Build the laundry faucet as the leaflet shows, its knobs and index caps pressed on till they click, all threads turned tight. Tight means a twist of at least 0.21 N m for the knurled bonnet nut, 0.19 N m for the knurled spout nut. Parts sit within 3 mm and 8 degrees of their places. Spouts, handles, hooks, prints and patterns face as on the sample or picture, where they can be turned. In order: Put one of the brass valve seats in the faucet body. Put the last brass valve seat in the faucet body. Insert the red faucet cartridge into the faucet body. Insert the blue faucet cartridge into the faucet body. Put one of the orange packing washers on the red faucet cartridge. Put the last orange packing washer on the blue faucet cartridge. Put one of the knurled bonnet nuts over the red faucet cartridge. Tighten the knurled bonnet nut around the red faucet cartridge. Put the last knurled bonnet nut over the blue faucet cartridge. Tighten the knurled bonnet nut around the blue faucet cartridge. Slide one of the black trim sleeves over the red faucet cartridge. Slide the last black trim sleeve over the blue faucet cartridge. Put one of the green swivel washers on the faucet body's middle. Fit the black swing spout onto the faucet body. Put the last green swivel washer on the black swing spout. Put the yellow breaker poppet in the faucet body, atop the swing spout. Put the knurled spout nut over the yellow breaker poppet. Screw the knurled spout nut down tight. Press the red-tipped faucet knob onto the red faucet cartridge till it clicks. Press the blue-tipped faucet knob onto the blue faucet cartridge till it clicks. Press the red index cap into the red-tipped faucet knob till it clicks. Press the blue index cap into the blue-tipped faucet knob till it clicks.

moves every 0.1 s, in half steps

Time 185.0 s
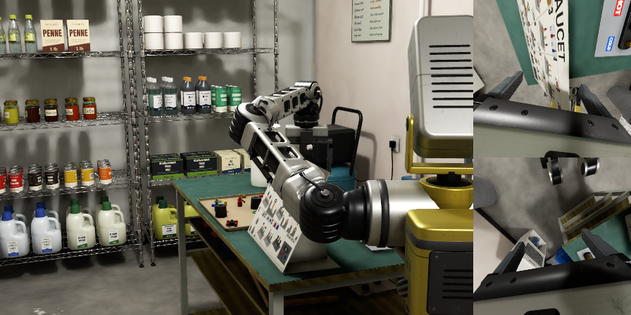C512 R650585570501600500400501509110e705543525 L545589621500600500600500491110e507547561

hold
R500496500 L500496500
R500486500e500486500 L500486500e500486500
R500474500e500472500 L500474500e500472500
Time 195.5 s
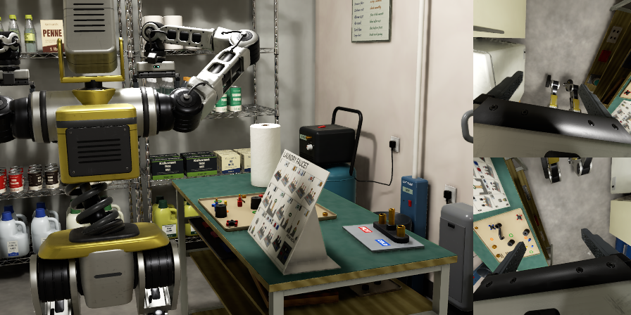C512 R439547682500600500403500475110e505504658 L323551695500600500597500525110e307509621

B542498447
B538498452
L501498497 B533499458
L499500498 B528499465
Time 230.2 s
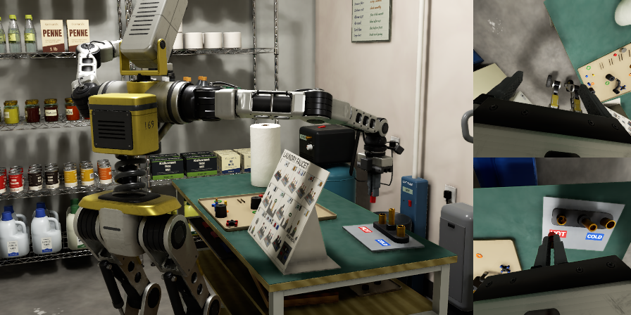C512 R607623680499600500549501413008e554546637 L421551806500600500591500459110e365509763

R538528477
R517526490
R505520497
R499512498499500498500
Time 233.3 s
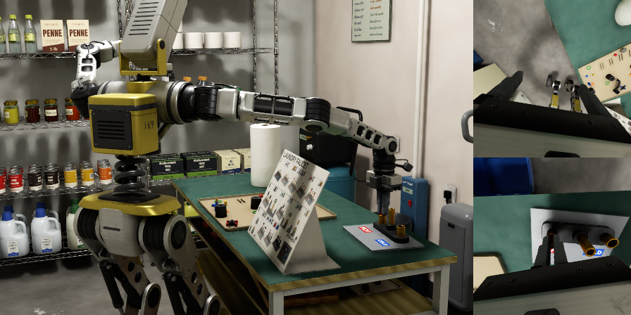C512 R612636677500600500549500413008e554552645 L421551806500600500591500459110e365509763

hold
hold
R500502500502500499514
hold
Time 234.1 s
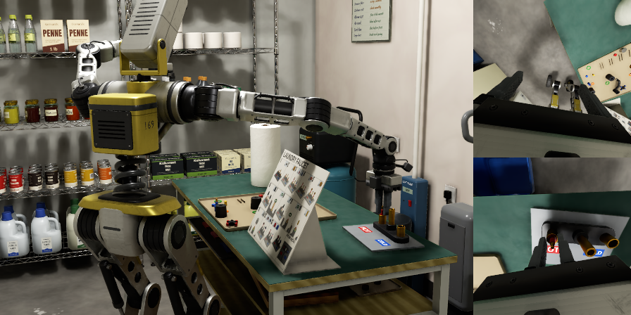C512 R612635677500600500549500413022e554552645 L421551806500600500591500459110e365509763

R500470500
R493448504500498500500 L500500500
R481434511
R460434522502496499500
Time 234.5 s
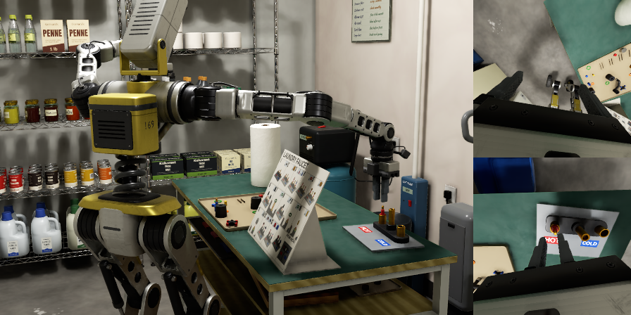C512 R609623679501600500550500414022e554547639 L421551807500600500591500459110e365509763

R438446533502496499500
R421462543500496500500
R411478550500494500500
R406490550500494500500
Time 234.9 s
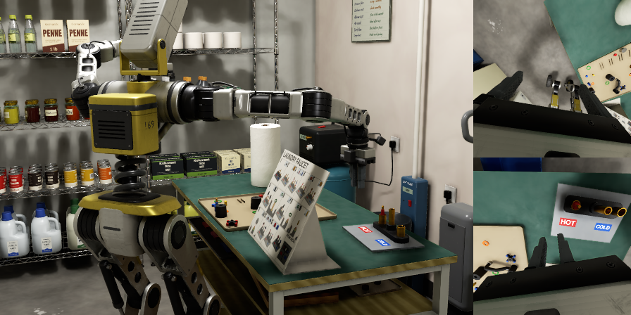C512 R592616688502600501554499416022e552544629 L421551807500600500591500459110e365509763

R405496548501494502500
R405500548501494502500
R405502548502496499500
R405504548502496499500
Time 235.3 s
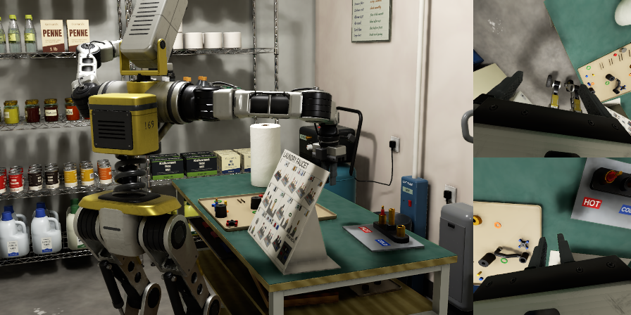C512 R571616698503600501557499418022e552544628 L421551806500600500591500459110e365509763

R405504548501494502500e509496527
R405506548501494502500e511494538
R405508548500496500500e512498542
R406510546500496500500e512500551
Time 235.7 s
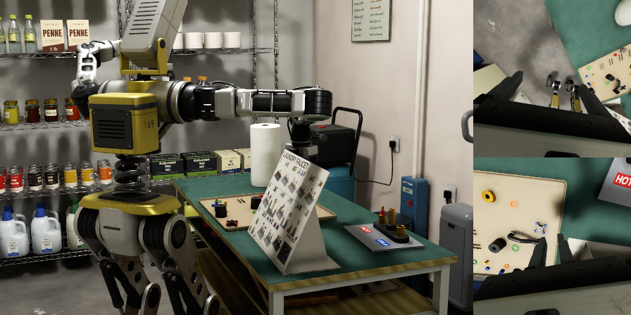C512 R549617708503600502560500420022e554544636 L421551806500600500591500459110e365509763

R406508546502494499500
R405508544502494499500
R402510543500496500500
R405510544500496500500
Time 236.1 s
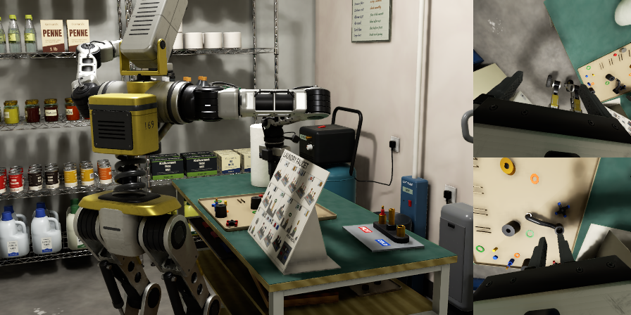C512 R528619718504600502563499423022e555545651 L421551806500600500591500459110e365509763

R405512544503494501500e494502586
R405514544503494501500e487506590
R404514542500496500500e480512594
R405516539500496500500e471518595
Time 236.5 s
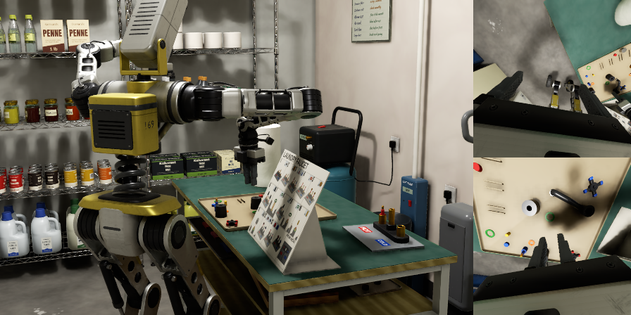C512 R507622727504600503566500425022e552546671 L421551806500600500591500459110e365509763

R405516539502494499500e465518592
R404520538502494499500e454520594
R407524536502496499500
R419530528500496500500
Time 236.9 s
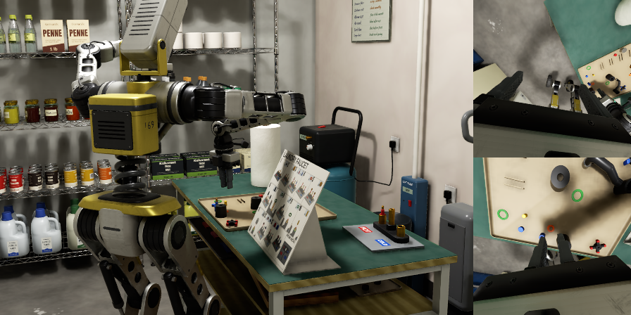C512 R486627735505600504569499428022e542551692 L421551807500600500591500459110e365509763

R435532521501496502500
R461532512
R484530505
R496520500
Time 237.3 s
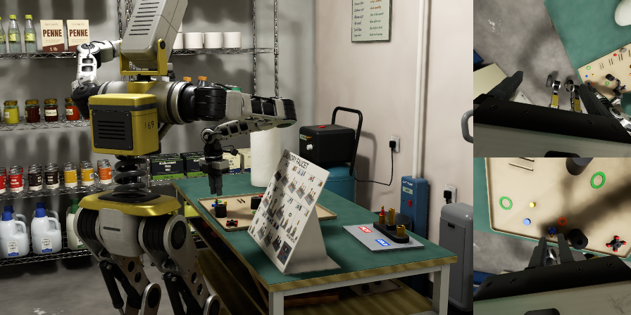C512 R478634737505600504570500428022e535557699 L421551806500600500591500459110e365509763

R500508500
hold
hold
R500502500
hold
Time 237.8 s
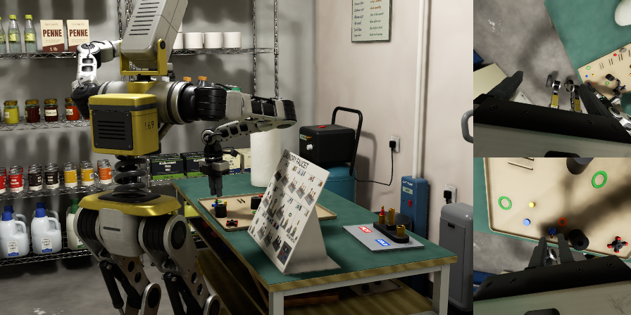C512 R478635737504600505570500429022e535557699 L421551806500600500591500459110e365509763

R500500500
hold
R500500500
R500510500
R499520503
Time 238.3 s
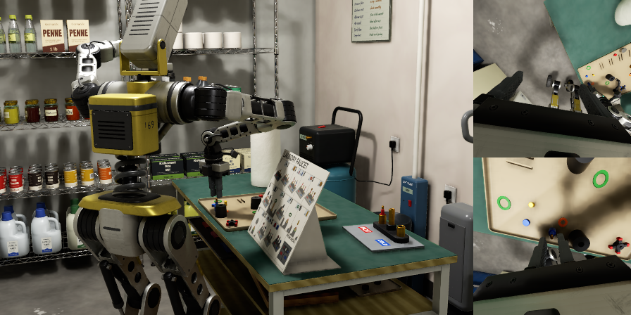C512 R478636737504600505570500429022e535558699 L421551806500600500591500459110e365509763

R499528503
R500530500
R499528498
R500522500
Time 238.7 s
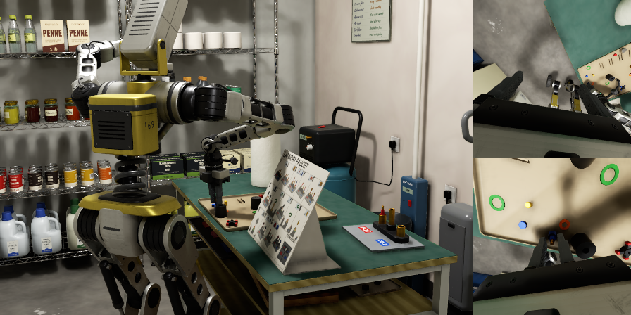C512 R478642737504600505570500429022e534561699 L421551806500600500591500459110e365509763

R502512499
R500504500
hold
R500500500502500499478
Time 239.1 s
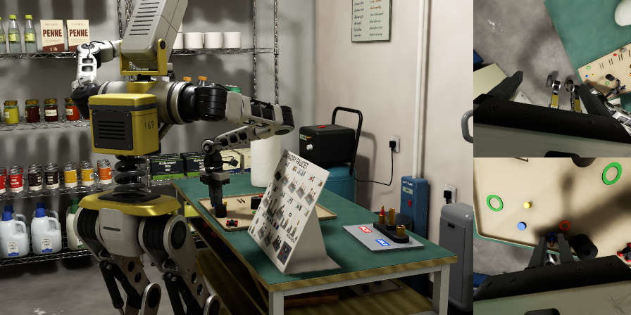C512 R478643737505600505570500429022e533562699 L421551806500600500591500459110e365509763

hold
hold
hold
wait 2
R500486500
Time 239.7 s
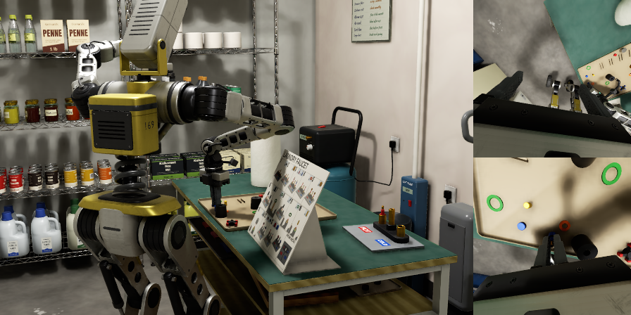C512 R478643737505600505570500429008e533562699 L421551806500600500591500459110e365509763

R500468500e503474505
R503444498e510462501
R509424495
R520412488498502501500
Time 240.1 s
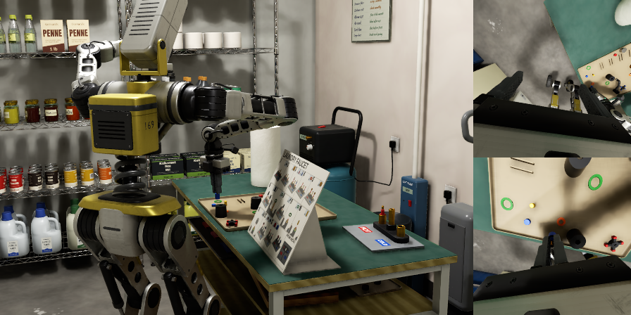C512 R480629736505600506570501428008e536555698 L421551807500600500591500459110e365509763

R536408478497504499500
R550416470499504498500
R561426463500504500500
R571436455500504500500
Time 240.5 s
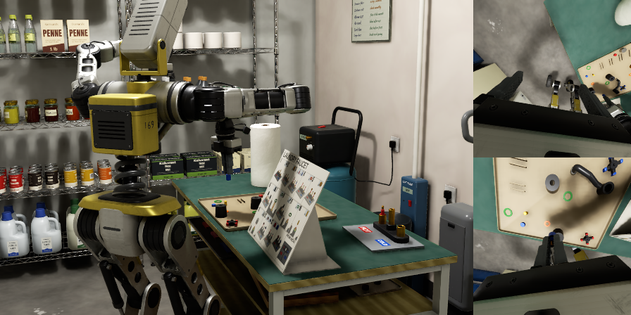C512 R492611729505600505568501426008e545545687 L421551807500600500591500459110e365509763

R576446451500504500500e542466404
R581456448497504499500e535472399
R583464445497504499500
R585472444500504500500
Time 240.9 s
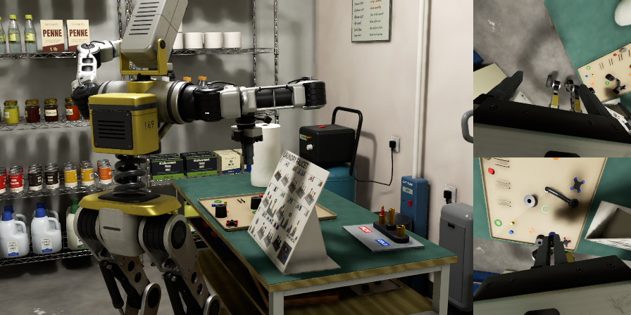C512 R510602717505600505565500424008e554539664 L421551807500600500591500459110e365509763

R585478444500504500500
R588480444499506498500
R589484443
R588490441499504498500
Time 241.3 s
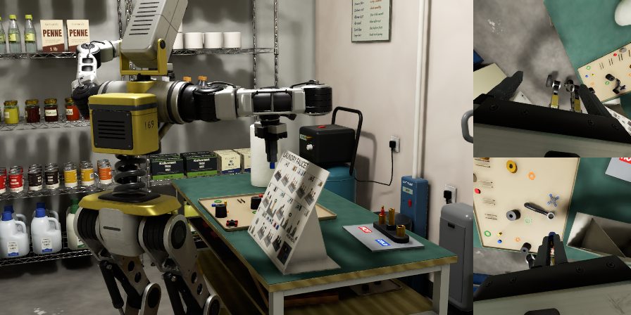C512 R530598705505600504563500422008e554541638 L421551807500600500591500459110e365509763

R588494441500504500500
R588496441500504500500
R588498441499504498500
R588502441499504498500
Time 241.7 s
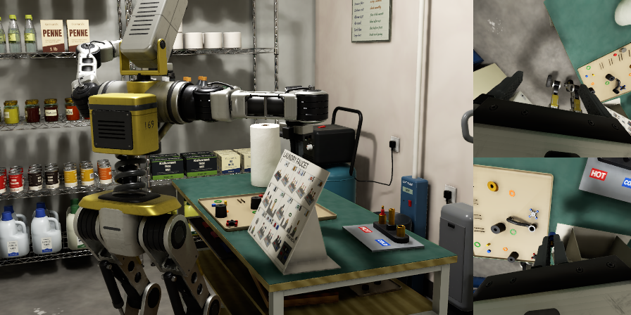C512 R549597692505600504560500420008e549543619 L421551806500600500591500459110e365509763

R588504441500504500500e470512448
R588506441500506500500e473514460
R588510441
R588514441499504498500
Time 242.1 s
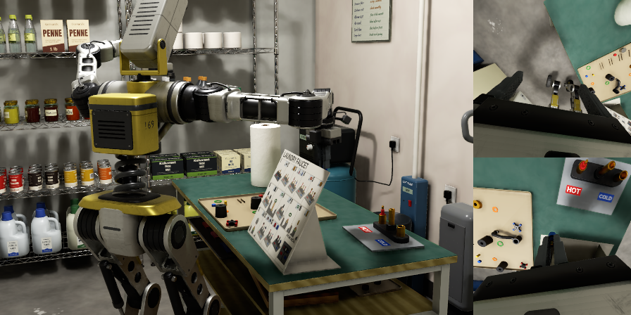C512 R569599679505600504557501418008e543546609 L421551806500600500591500459110e365509763

R587516440499504498500
R586518441499504498500
R586520441501504497500
R586524441501504497500e498506501
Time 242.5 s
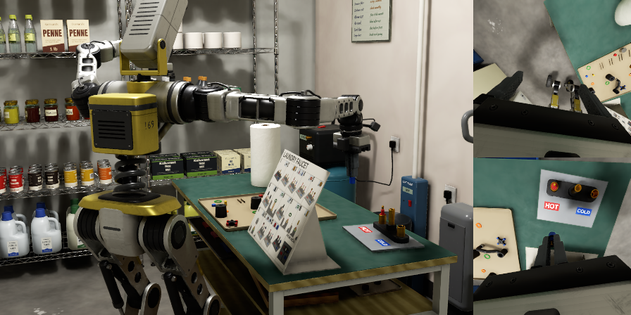C512 R589603666506600504555500416008e541545607 L421551807500600500591500459110e365509763

R584530442500504500500e506508510
R583534445500504500500
R582540446499504498500
R576548449499504498500
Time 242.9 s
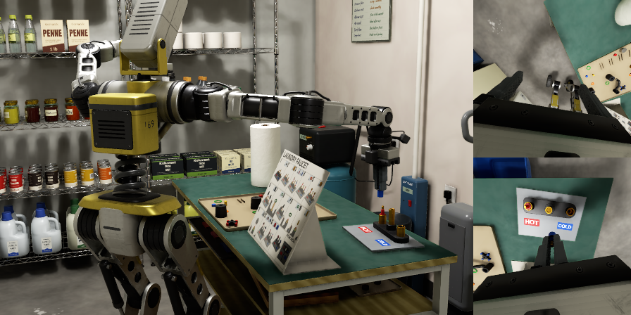C512 R607612654505600504552501415008e544546611 L421551806500600500591500459110e365509763

R571556455499504498500
R555560464499504498500
R540560473499504498500
R524548485
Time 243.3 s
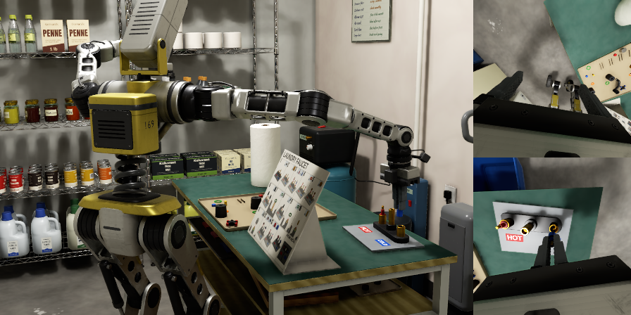C512 R618624646506600503549500413008e550545622 L421551806500600500591500459110e365509763

R510534497
R503522501
R500512500
R498506501
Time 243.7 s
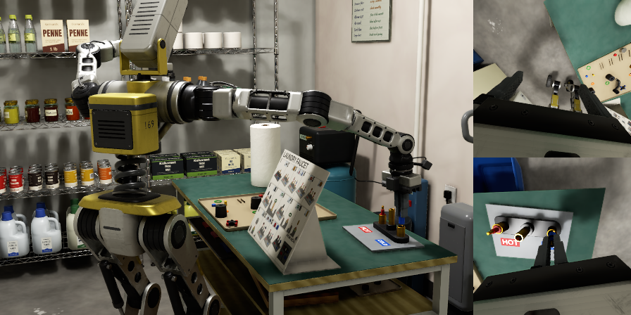C512 R618629646506600503550500413008e551546626 L421551807500600500591500459110e365509763

R498504501
hold
R500502500
hold
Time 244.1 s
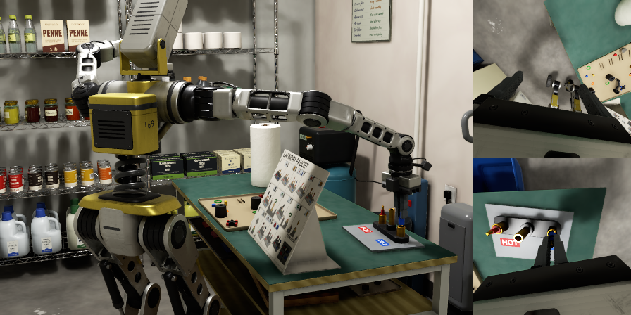C512 R618629646506600503549500413008e551546626 L421551806500600500591500459110e365509763

hold
hold
R501506502
R501512502
R500514500
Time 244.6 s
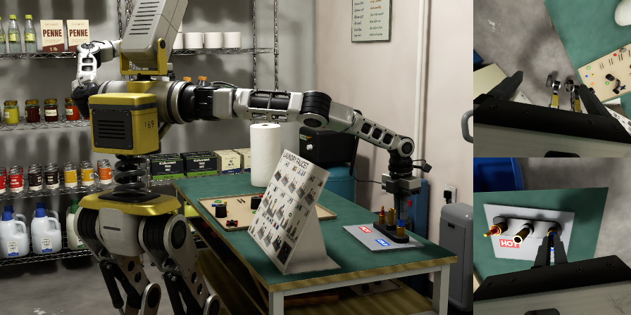C512 R618631646506600503550500413008e552546627 L421551807500600500591500459110e365509763

R499510498
R500508500
R500508500
hold
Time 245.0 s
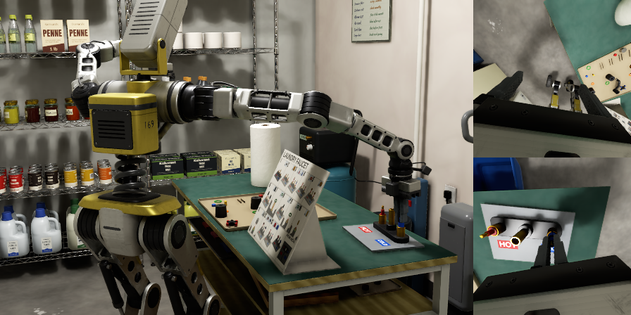C512 R618633646506600503550500413008e552547628 L421551807500600500591500459110e365509763

hold
hold
R502510499
R502518499
R502522499
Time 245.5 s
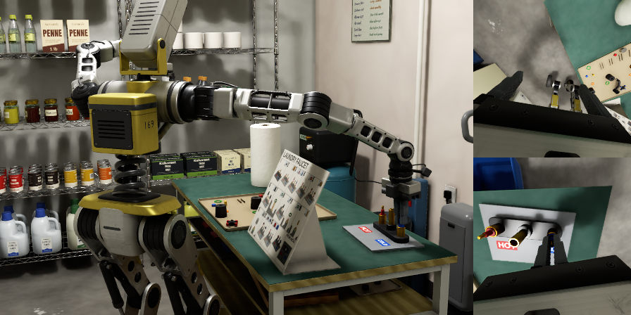C512 R618634646506600503549500413008e552548630 L421551807500600500591500459110e365509763

R500524500
R500524500
R502530499
R500526500
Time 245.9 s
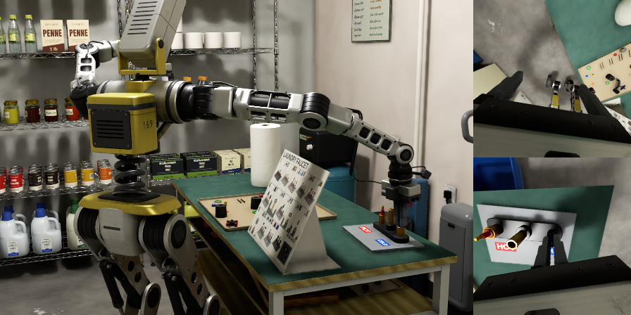C512 R618636646506600504549501413008e553549632 L420551807501600500591499459110e365509763

R500520500
R500512500
R500504500
R500502500
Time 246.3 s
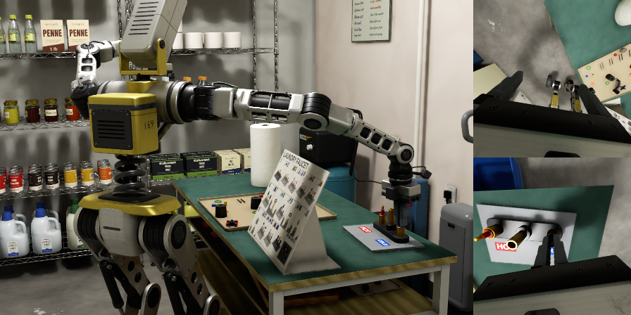C512 R618636646506600503549500413008e552548630 L421551807500600500591500459110e365509763

hold
hold
hold
R500502500500500500510
